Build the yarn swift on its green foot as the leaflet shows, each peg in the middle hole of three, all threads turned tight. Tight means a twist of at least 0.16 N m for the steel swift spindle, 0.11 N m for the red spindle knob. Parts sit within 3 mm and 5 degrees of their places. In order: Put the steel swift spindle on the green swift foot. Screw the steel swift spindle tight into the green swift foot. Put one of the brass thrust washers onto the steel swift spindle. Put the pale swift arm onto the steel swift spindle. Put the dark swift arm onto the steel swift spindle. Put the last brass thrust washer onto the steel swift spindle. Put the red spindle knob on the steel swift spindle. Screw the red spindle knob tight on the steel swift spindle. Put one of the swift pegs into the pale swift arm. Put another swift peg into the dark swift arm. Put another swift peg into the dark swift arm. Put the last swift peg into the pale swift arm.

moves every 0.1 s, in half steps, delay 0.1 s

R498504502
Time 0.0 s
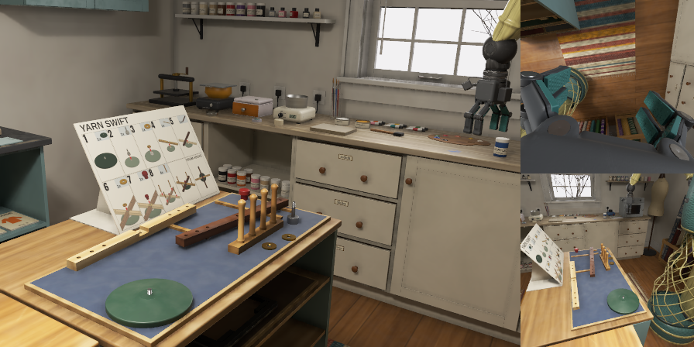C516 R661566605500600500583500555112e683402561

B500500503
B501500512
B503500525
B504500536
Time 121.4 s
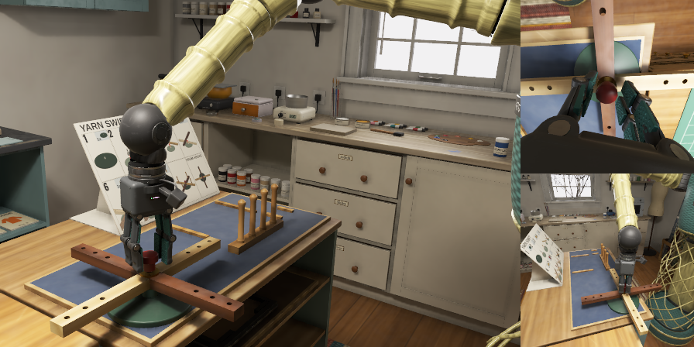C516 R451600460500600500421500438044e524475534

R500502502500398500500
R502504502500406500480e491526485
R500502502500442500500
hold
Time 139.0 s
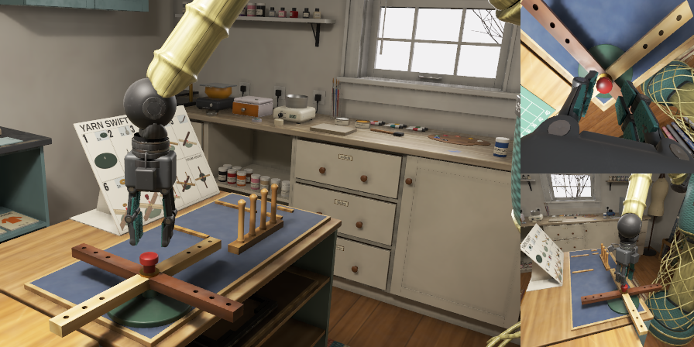C516 R453589462499600500600501502037e527440492

R546470579500428498500
R547478583500424500500e522478577
R549486583500422498500
R549490583500422498500
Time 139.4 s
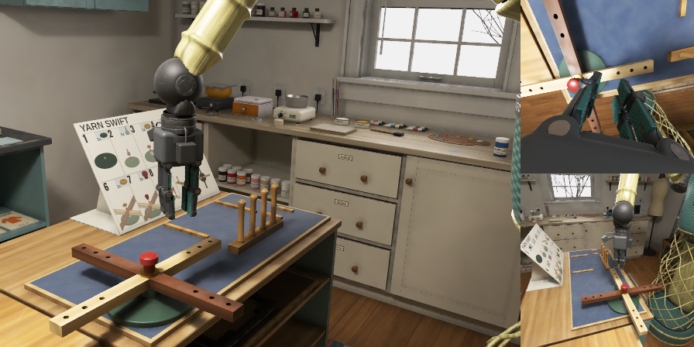C516 R463582479499600500584501555030e533432512

R548492581500424498500
R548494581500424498500e528498576
R549498583500424498500e530504578
R549504585500424498500e532506574
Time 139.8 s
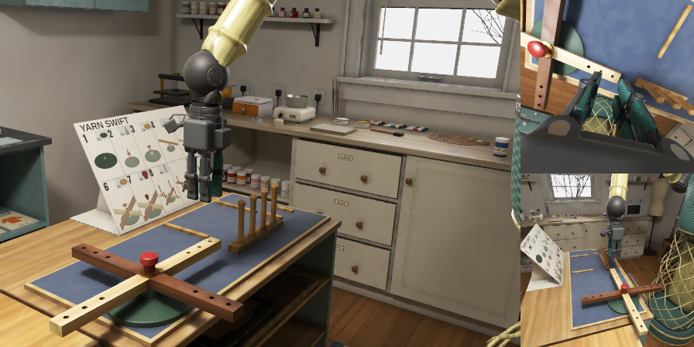C516 R473580494500600500545500589030e542430536

R547506583500422500500e534510570
R548510581500422500500e534512566
R546516577500426498500e531516558
R542522570500434498500e523518547
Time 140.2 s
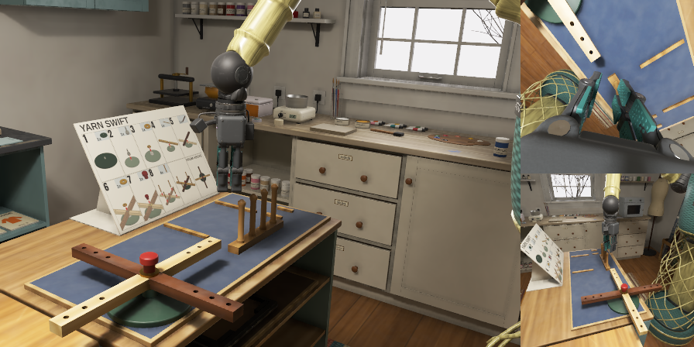C516 R484581512500600500487500599030e553433558

R529530552500452500500e509518525
R518530533500470500500e492514502
R507522514502486498500e483504485
R496512502
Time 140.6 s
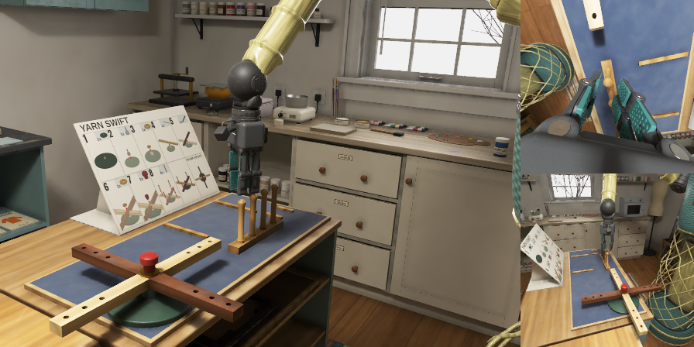C516 R492586524500600499451501587030e560439570

hold
R486506493500500500500
hold
hold
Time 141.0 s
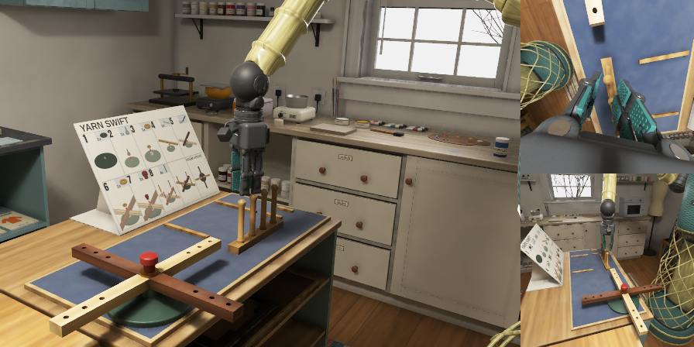C516 R492586525500600499449500586030e557441569

R494506498
hold
hold
hold
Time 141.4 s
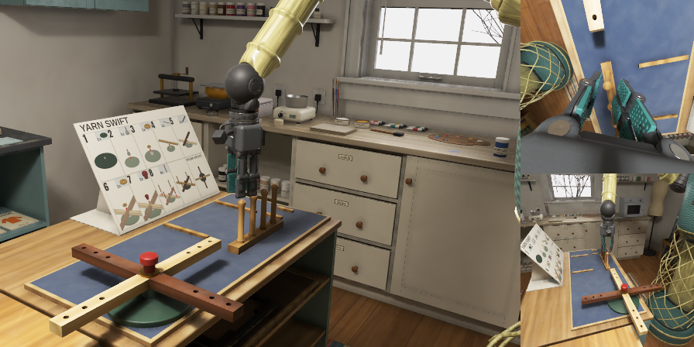C516 R491587523501600500449500586030e556441568

hold
hold
R505500510
R505502512
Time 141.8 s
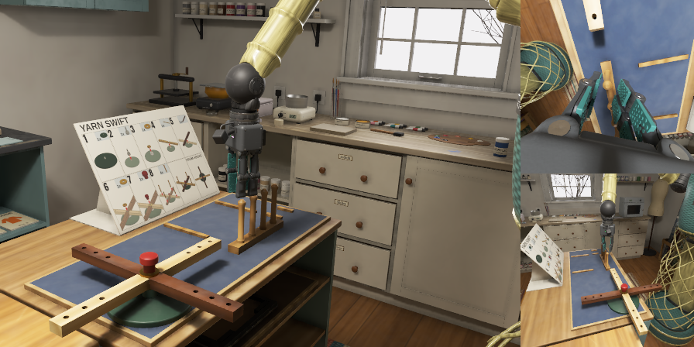C516 R491587524500600500449500586030e558440570

R505502510
hold
hold
hold
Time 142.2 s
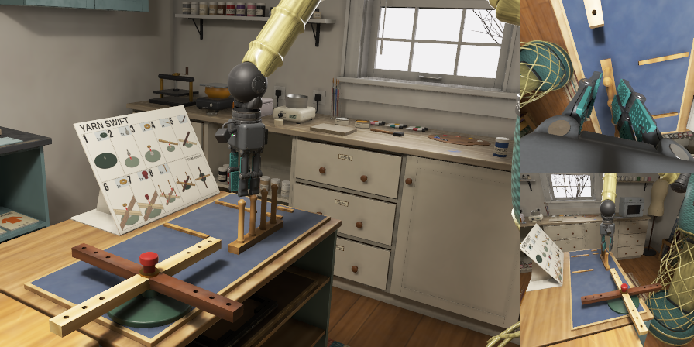C516 R492587525500600500449500586030e560440571

hold
hold
hold
hold
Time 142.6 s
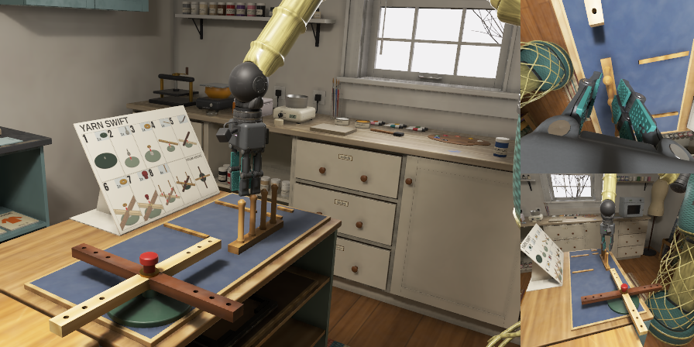C516 R492587525500600500449500586030e560440571

hold
hold
hold
hold
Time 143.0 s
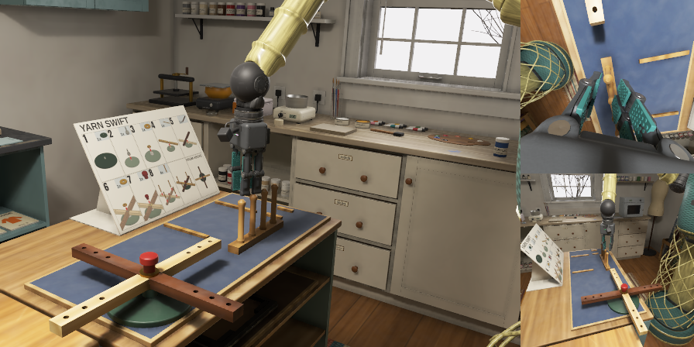C516 R493586526500600499449500586030e558440570

hold
hold
hold
hold
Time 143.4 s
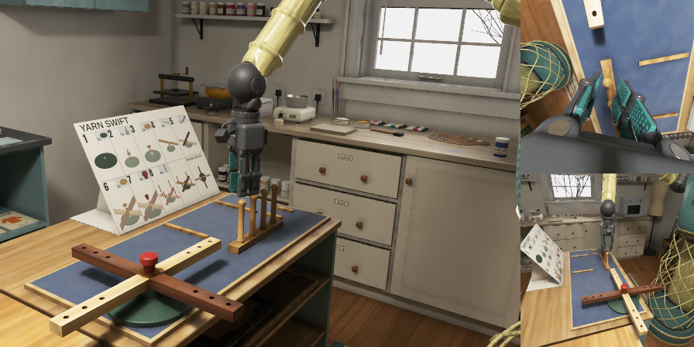C516 R492587524500600500449500586030e556441568

hold
R502502508
R500504506
hold
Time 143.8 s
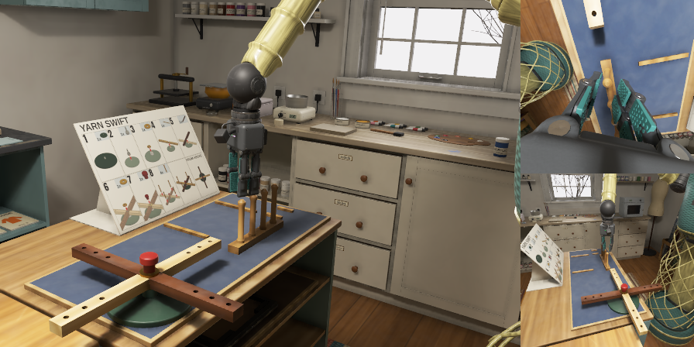C516 R492587525500600500449500586030e558440569

hold
hold
hold
hold
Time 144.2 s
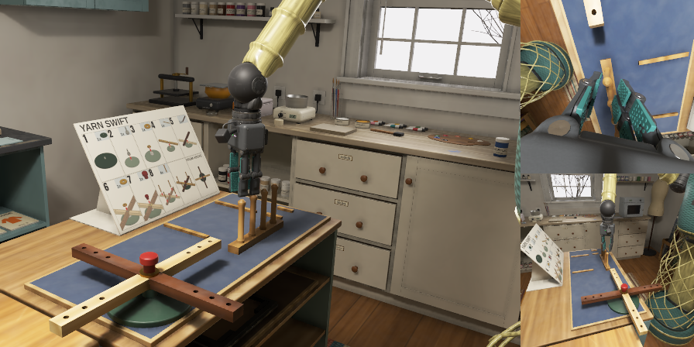C516 R492587525500600500449500586030e558441570

hold
hold
hold
hold
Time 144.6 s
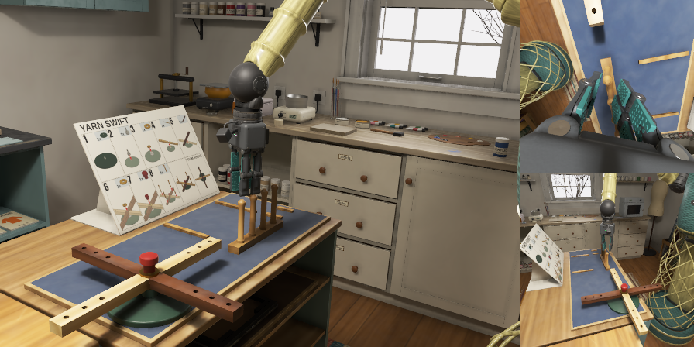C516 R492587525500600500449500586030e557441569

hold
hold
hold
hold
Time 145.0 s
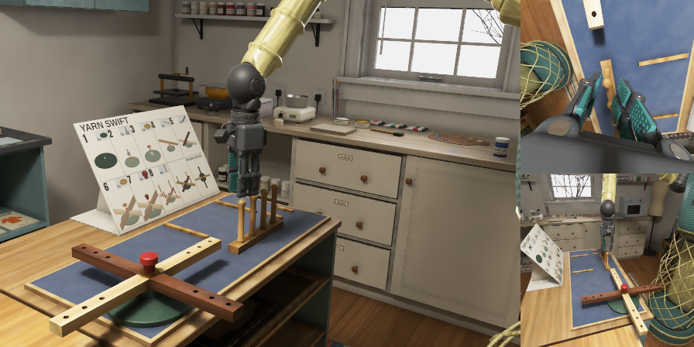C516 R491587524500600500449500586030e556441568

hold
hold
R498502502
R494504500
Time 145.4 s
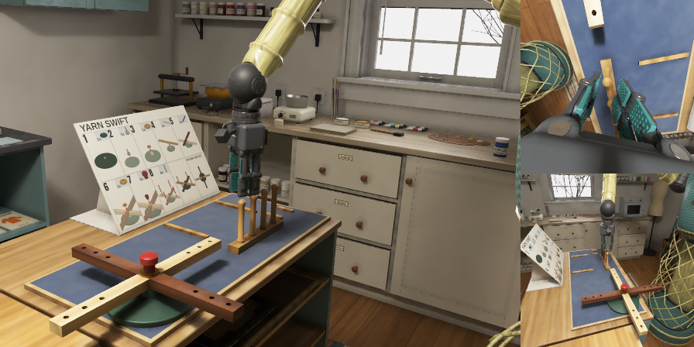C516 R492587525500600500449500586030e557441569

hold
hold
hold
hold
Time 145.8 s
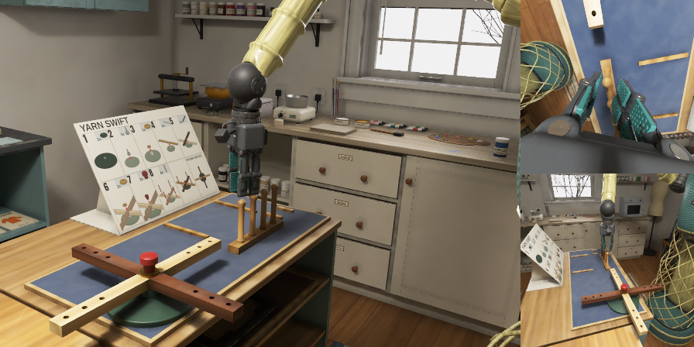C516 R491587525500600500449500586030e556441568

hold
hold
hold
hold
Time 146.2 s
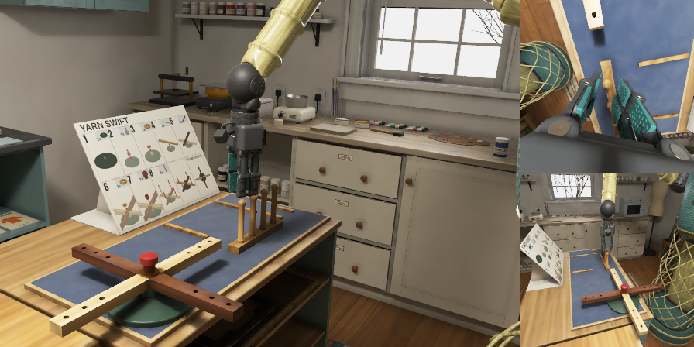C516 R491587524500600500449500586030e556441568

hold
hold
hold
hold
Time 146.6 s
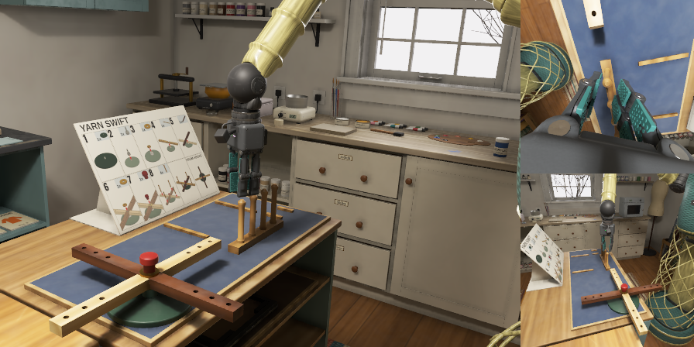C516 R491587525500600500449500586030e556441568

hold
R498504500
R496504500
hold
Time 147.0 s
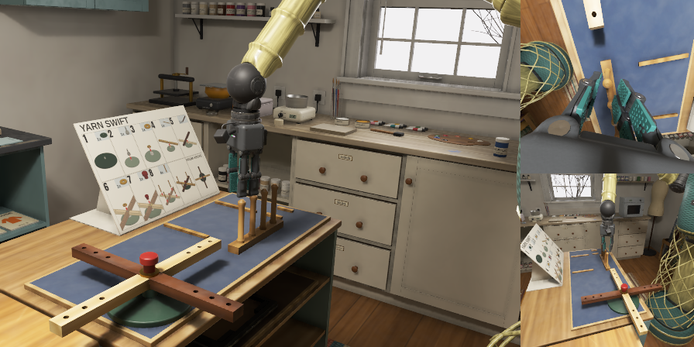C516 R491587524500600500449500586030e556441568

hold
hold
R496516500
R496530500
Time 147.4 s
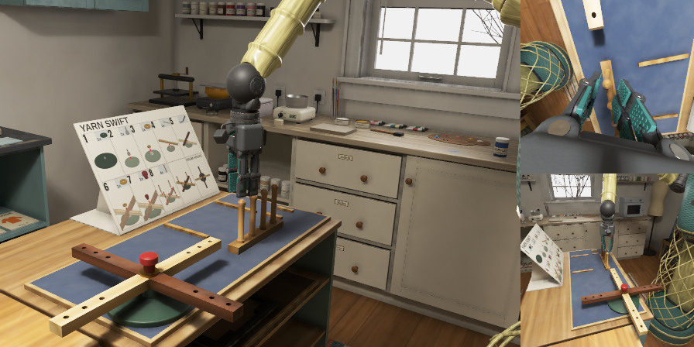C516 R491587524500600500449500586030e556441568

R496542502
R496548502
R498552502e488512491
R498552502e488512493
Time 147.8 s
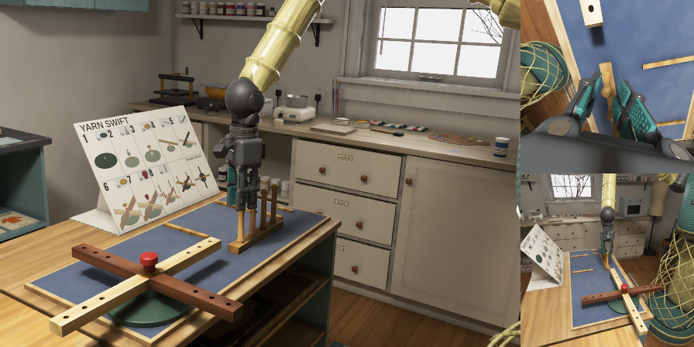C516 R491595524500600500449500586030e552446566

R498550502e487510489
R496548502e487508487
R496540502e491504489
R496528502e496494492
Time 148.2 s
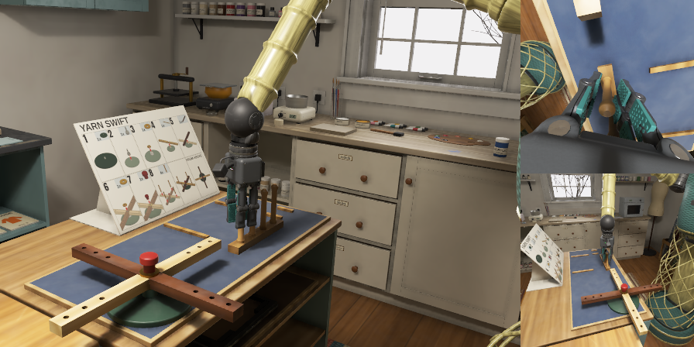C516 R491606524500600500449500586030e547453565

R498516500
R500508502
hold
R498504502500500500470
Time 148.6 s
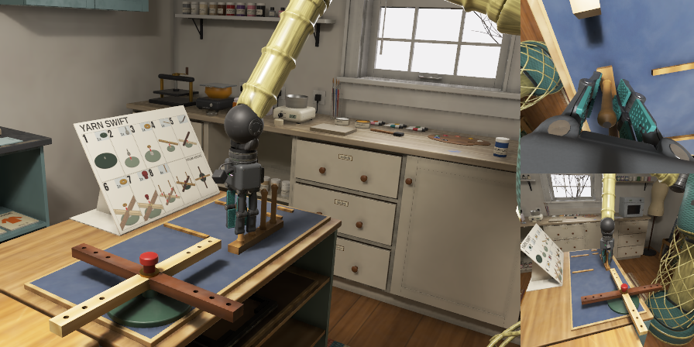C516 R491609524500600500449500586030e546455564

R498504502
hold
hold
hold
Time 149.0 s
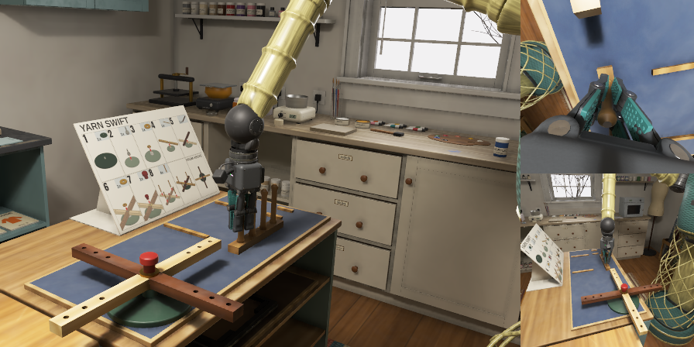C516 R491609524500600500449500586008e546455564

hold
hold
hold
R498484502
R498464502
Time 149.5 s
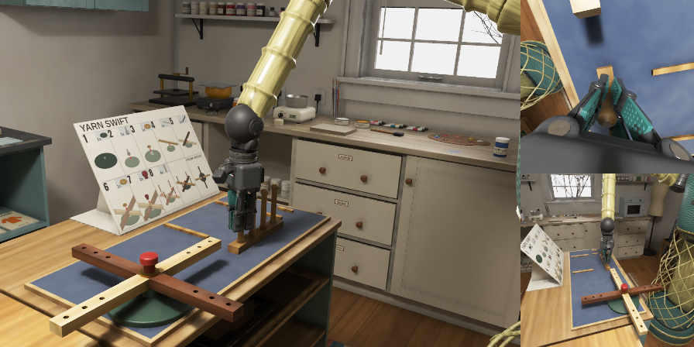C516 R491609524500600500449500586008e546455564

R492442494e530442504
R485428481e530438500
R467430454e511444477
R448442423e489458453
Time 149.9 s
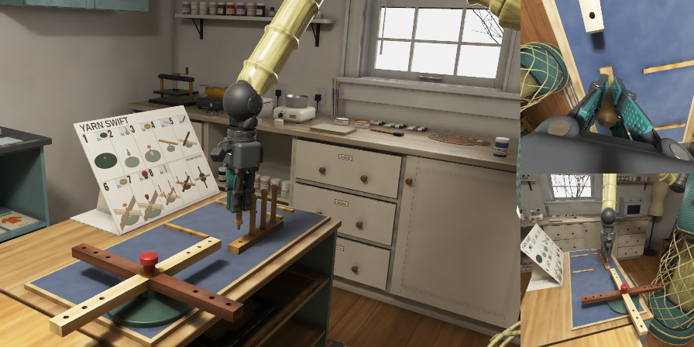C516 R489594521500600500449500586008e550447565

R435456404e473470438
R430468396e468478432
R432476396e466486430
R436480398e466490428
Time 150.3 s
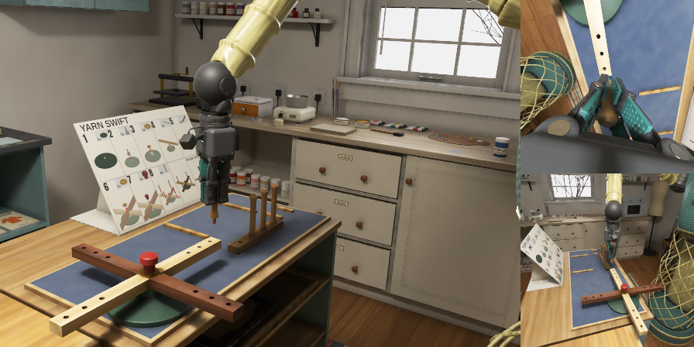C516 R477585502501600500449500586008e543444552

R437484400e464496424
R437488402e462504420
R439488402e459514414
R443490405
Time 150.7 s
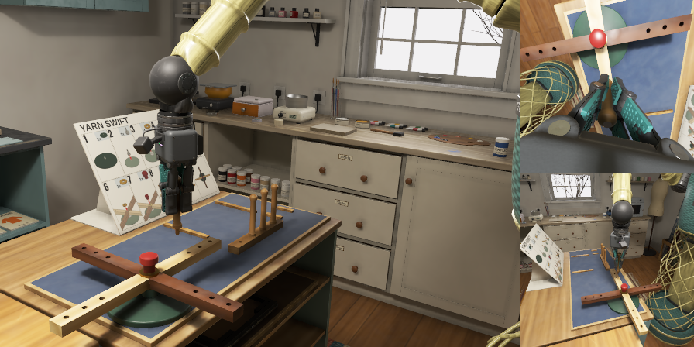C516 R459581474501600501449500586008e534447537

R447494409
R441500405e452548389
R436512396e452562383
R432522392e457568377
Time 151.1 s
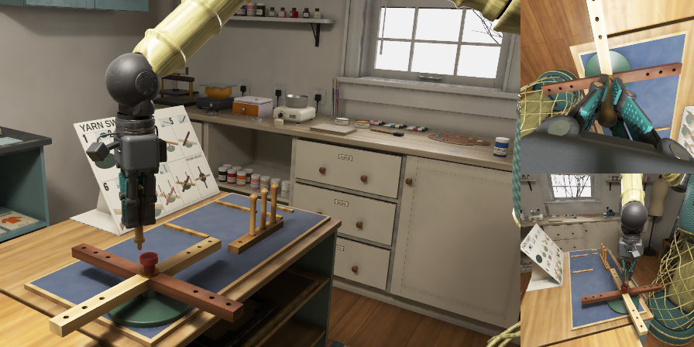C516 R446580453501600500449501586008e526453521

R436534398
R447540415
R467540448
R485536477
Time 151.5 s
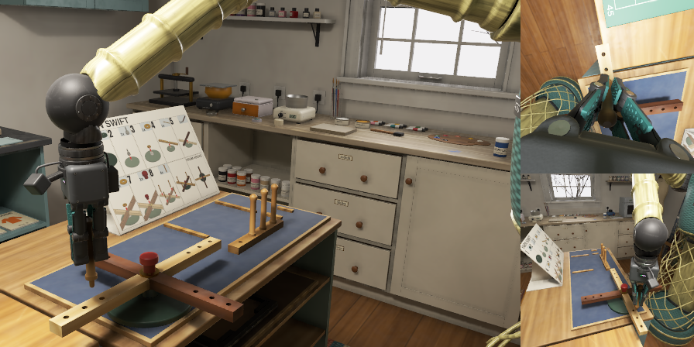C516 R433587431502600500449501586008e518467501

R494526494
R498514500
R500506502
hold
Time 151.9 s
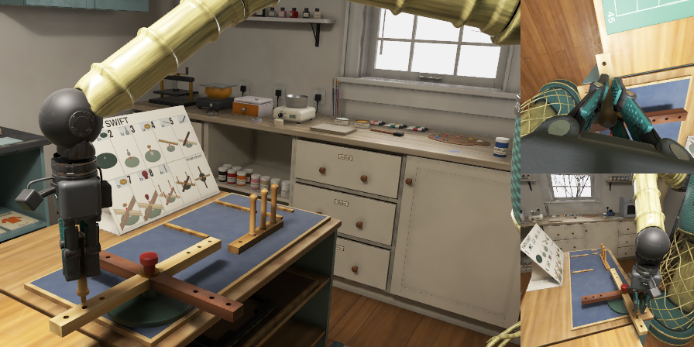C516 R431591429501600500449501586008e517473496

hold
hold
hold
hold
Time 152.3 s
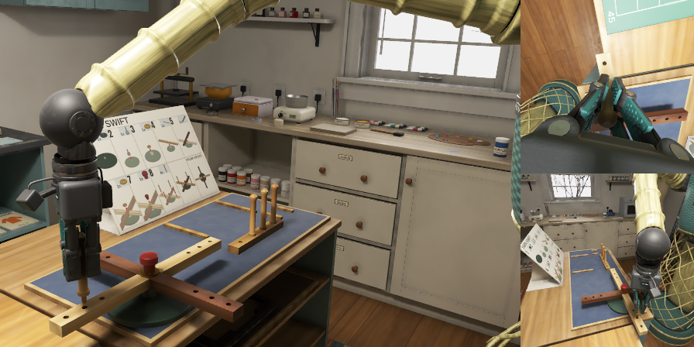C516 R432591429500600500449501586008e517473496

hold
hold
R502502504
R504500506
hold
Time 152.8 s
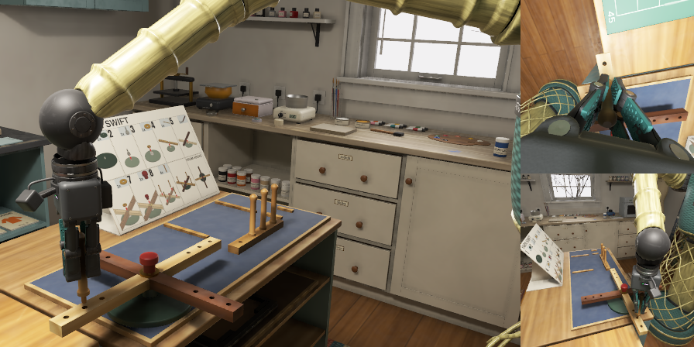C516 R432592429501600500449501586008e517473496

hold
R502502502
hold
hold
R500506504
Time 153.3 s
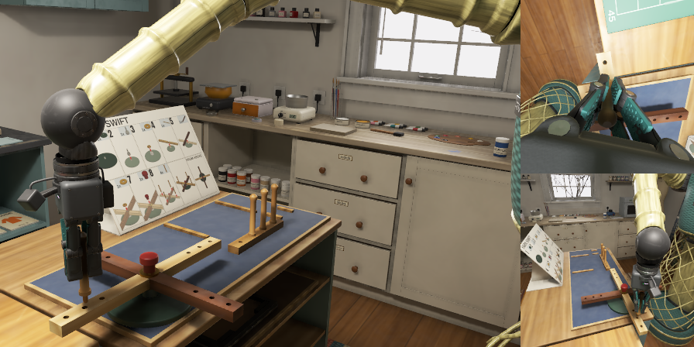C516 R432591429501600500449501586008e517472496

R500508502
R500510502
R500512502
R502512502
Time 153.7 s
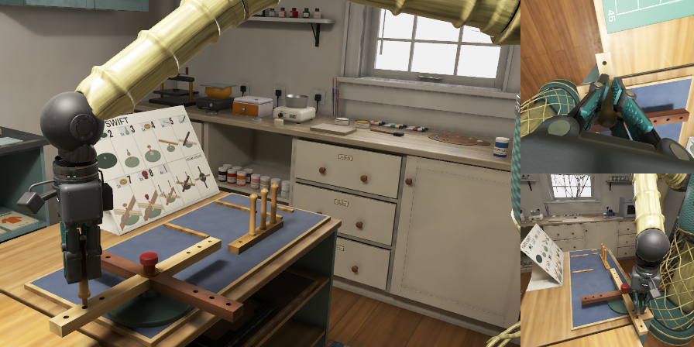C516 R432592429501600500449501586008e517473496

R502510504
R502510504
R502512502
R504512500
